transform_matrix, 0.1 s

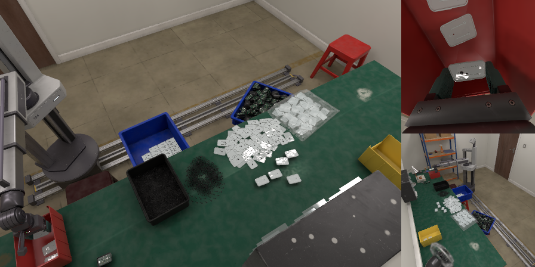R 626 -498 821, 0 0 -100, -66 -75 0, 63. Base. Camera 1395 -438 1917, -26 51 -82, 91 42 -3
matrix: 0.752 -0.660 -0.002 0.626 -0.660 -0.752 0.000 -0.498 -0.001 0.001 -1.000 0.821; gripper: 0.063
base: 0.000 0.000 0.000

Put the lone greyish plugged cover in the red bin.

matrix: 0.752 -0.660 -0.002 0.626 -0.660 -0.752 0.000 -0.498 -0.001 0.001 -1.000 0.793; gripper: 0.061
